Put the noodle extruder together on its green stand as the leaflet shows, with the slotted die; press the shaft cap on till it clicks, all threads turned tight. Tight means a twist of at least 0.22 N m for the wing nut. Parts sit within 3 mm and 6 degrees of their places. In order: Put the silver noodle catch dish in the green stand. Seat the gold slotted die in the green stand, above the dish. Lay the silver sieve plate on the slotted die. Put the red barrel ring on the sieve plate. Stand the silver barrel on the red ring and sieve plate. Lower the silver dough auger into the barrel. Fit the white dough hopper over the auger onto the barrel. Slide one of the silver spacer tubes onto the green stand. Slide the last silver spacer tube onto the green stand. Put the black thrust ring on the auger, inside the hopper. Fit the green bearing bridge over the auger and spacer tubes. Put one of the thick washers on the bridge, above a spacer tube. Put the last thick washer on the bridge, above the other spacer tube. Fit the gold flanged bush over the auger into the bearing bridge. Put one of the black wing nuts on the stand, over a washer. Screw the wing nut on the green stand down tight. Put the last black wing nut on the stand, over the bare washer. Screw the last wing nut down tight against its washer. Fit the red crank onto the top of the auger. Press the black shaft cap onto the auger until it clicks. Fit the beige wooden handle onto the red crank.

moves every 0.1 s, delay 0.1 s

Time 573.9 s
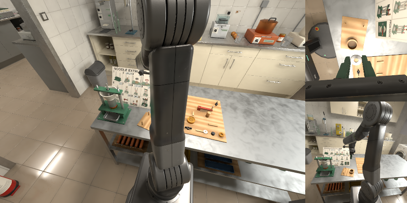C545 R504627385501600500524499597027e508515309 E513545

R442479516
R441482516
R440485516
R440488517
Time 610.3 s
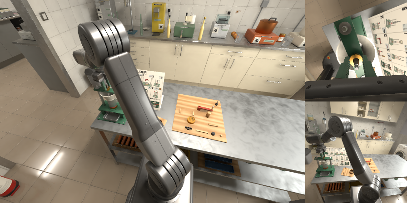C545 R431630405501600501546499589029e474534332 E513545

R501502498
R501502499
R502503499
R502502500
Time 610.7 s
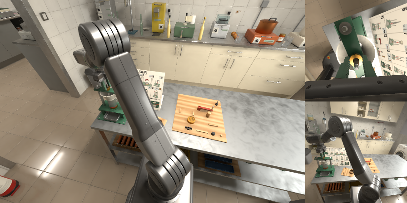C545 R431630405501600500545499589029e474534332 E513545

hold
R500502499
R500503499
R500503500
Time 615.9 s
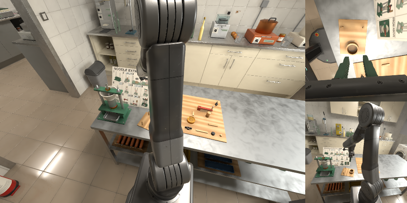C545 R515644382499600500534500594032e511518319 E513545

R560525483500497499500
R560525483500497499500
R560525483
R559525484500498499500
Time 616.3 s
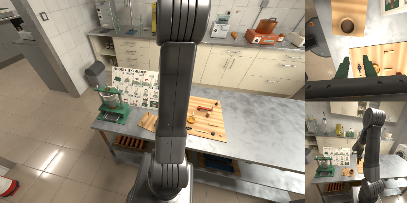C545 R541655375499600500530500595032e521520326 E513545

R555526485500497499500
R550527486
R539533489500498499500
R528538493
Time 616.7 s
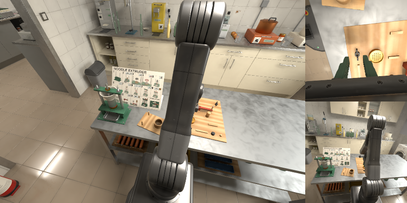C545 R562668369499600500527500596032e534527336 E513545

R515535497
R505527498
R500515499
hold
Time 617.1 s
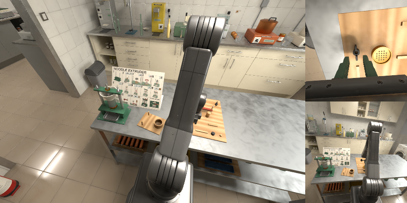C545 R566680367500600500526500597032e541535346 E513545

hold
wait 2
R500500499
hold
R499500499
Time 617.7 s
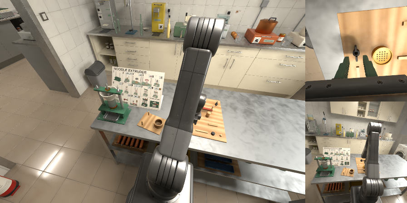C545 R566680368500600500526500597032e541535346 E513545

hold
hold
hold
R500510499
R499521499
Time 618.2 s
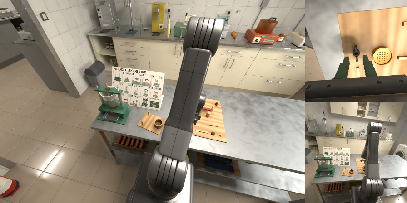C545 R566680368500600500526500597032e541536348 E513545

R499526500
R500523500
R500514499
hold
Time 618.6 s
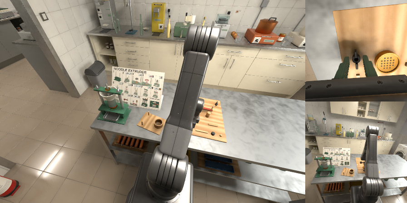C545 R566691368500600500526500597032e544544355 E513545

R499499499501500500500
R499499499501500500468
hold
hold
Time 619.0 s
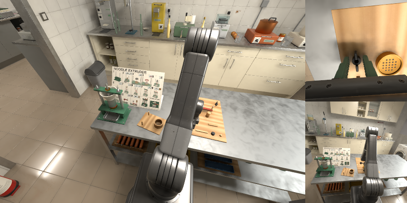C545 R566691368500600501526500597032e544543355 E513545

hold
hold
hold
hold
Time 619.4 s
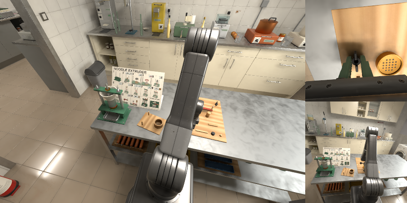C545 R566691367500600500526500597020e544544355 E513545

hold
hold
hold
R500499500
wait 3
R499488499
R496476500
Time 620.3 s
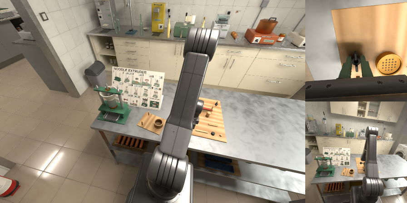C545 R566689367500600500526500597020e543542353 E513545

R487467502500501500500
R476463506500502500500
R464459509500503500500
R456457511500504500500
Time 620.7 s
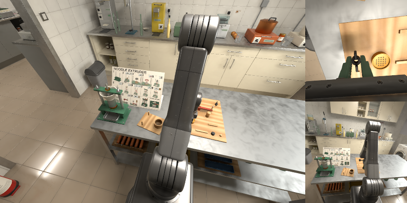C545 R556674370500600501529499596020e532530342 E513545

R452457512499504501500
R452457512499504501500
R452457512500505501500
R452457512500505501500
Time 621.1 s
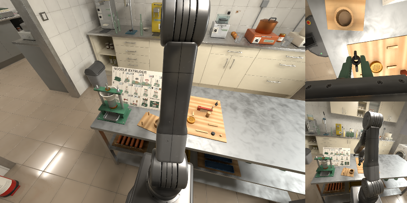C545 R536655376501600500535500594020e518520326 E513545

R452457513500504501500
R452457513500504501500
R452458513500504501500
R451460513500505501500
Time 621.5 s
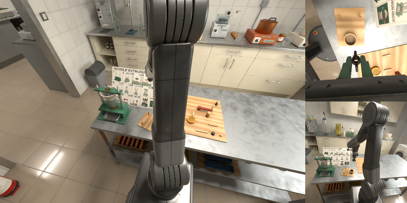C545 R515636382500600501541499591020e511516313 E513545

R449462514500505501500
R447465514500505501500
R445468515500505500500
R443472516500505500500
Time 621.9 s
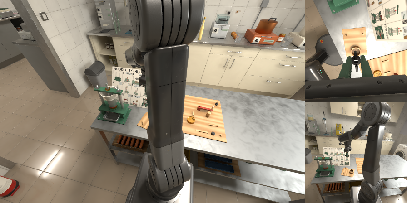C545 R492621388501600501548499588020e506515309 E513545

R441476517499505501500
R441479516499505501500
R440482516500505501500
R439486516500506501500
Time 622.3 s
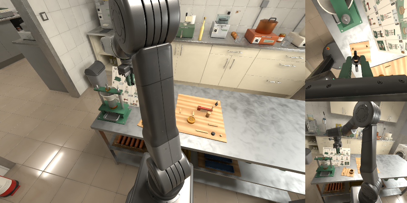C545 R466611395501600500555500584020e497518315 E513545

R438489517500506501500
R438492517500505501500
R438493516501505501500
R439494516501506501500
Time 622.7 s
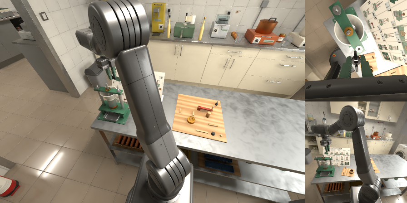C545 R439607402501600500562500579020e483526324 E513545

R443496515500506501500
R449500514500505501500
R461511510500503501500
R473523507500502500500
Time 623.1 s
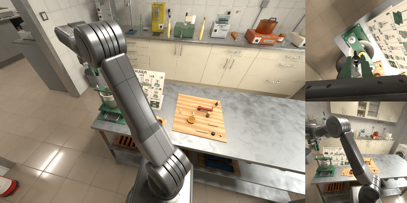C545 R417608409500600500567500574020e469537333 E513545

R486527503
R496524501
R501513499501500501500
hold
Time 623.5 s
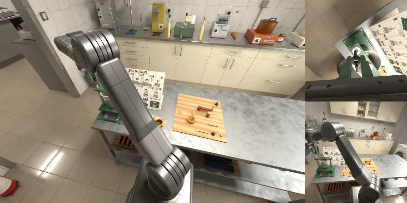C545 R413618410500600500568500573020e465541335 E513545

hold
hold
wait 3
R502499499
hold
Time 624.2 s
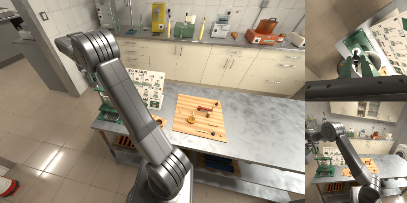C545 R413618410500600500568500573020e465541335 E513545

hold
hold
R501508498
R501516498
R501518499
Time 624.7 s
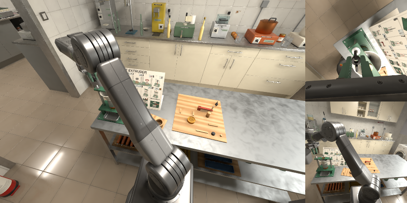C545 R413621410500600500568500573020e465541335 E513545

R501515499
R501511499
R501508498
R501504499
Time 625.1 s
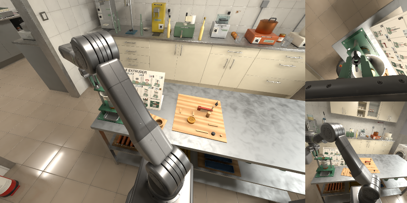C545 R413627410500600500568500573020e464542336 E513545

hold
hold
hold
R501502499
R501504499
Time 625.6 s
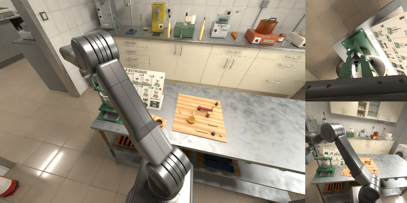C545 R413628410500600500568500573020e464542336 E513545

R501506499
R501505498
R501503499500501500500
R501500498
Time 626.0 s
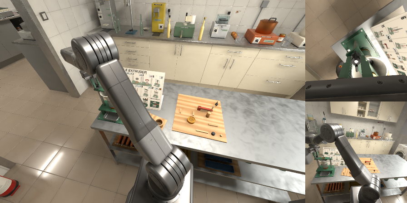C545 R413631410500600501568500573020e464543337 E513545

hold
hold
R501499498500518500500
R501499498500537500500
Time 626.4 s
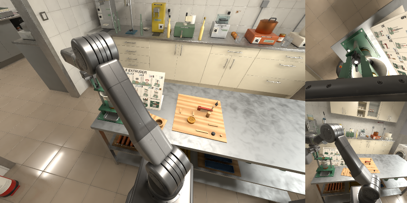C545 R413631410500600501576499565020e464543336 E513545

R501499498500544500500
R501499498500544500500
R501499498500544500500
R501500498500545500500
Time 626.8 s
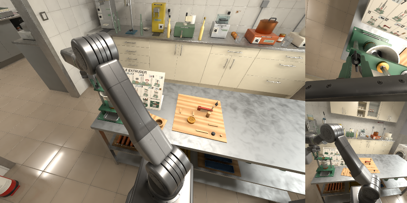C545 R413631410501600500600499505020e463543337 E513545

R501500498500545501500
R501500498500544501500
R501500498500544500500
R501500498500541500538
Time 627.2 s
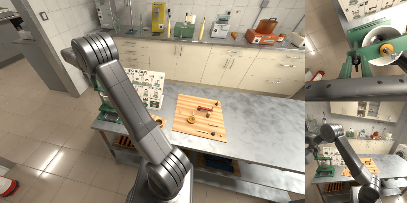C545 R413631410501600500581500441020e463543337 E513545

R501500498500526500500
hold
hold
hold
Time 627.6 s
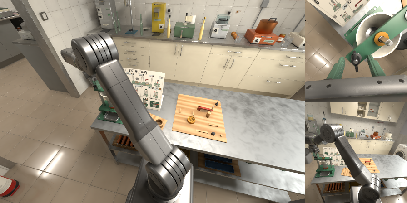C545 R413631410501600500566500424058e463543337 E513545

hold
R499498499
R489498497500496501500
R480499496500491501500
R477500497500489500500
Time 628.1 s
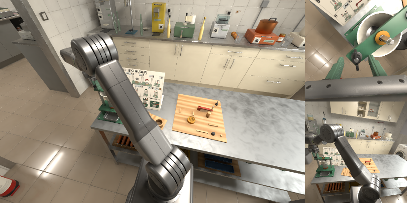C545 R410631409500600500569500427058e461545337 E513545

R480500500500489500500
R483499505500489500500
R487499508500489500500
R492499512500489500500
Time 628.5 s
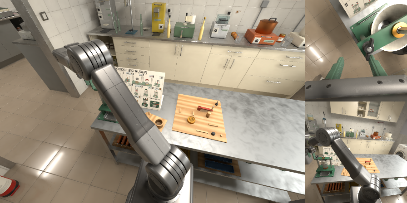C545 R402631410501600500580499440058e456551339 E513545

R498499514500489500500
R504499514501490501500
R508499514501490501500
R512499512500489500500
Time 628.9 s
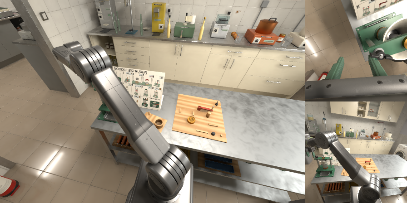C545 R401631416500600500589500453058e455555343 E513545

R514500508500489500500
R516500500500489500500
R518499493500489500500
R517498488501489500500
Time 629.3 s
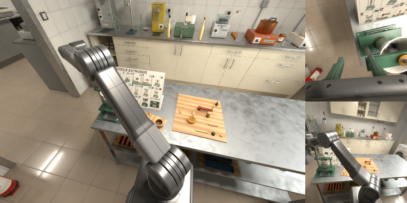C545 R407631418500600500595500469057e459552343 E513545

R514498484501489500500
R506498479500489500500
R500499476500489499500
R497499476500490499500
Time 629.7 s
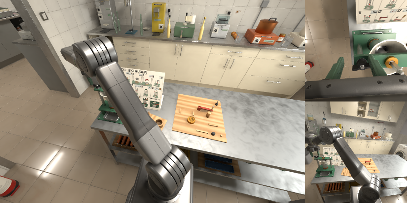C545 R410631412500600500599500485057e462545337 E513545

R496499477499490500500
R491499481499489500500
R487499487500489500500
R483499492500490500500
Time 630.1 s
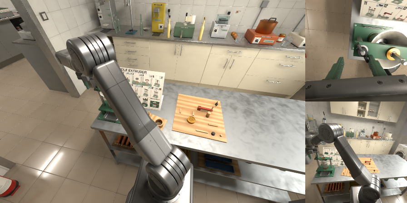C545 R407631403500600500600500502058e460543333 E513545

R483499497500490500500
R486500503500489500500
R490500509500489500500
R494499514500489501500
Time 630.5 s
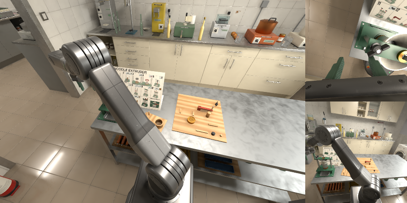C545 R401631404501600500598499518058e456547335 E513545

R497499515500489501500
R502499515500489500500
R507499514500489500500
R513499510500490500500
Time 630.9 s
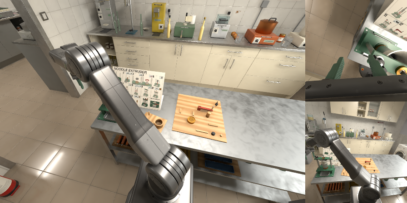C545 R400631410500600500594500534057e456551339 E513545

R518499505501490500500
R520499499501489500500
R520499494500489500500
R518499488500489500500
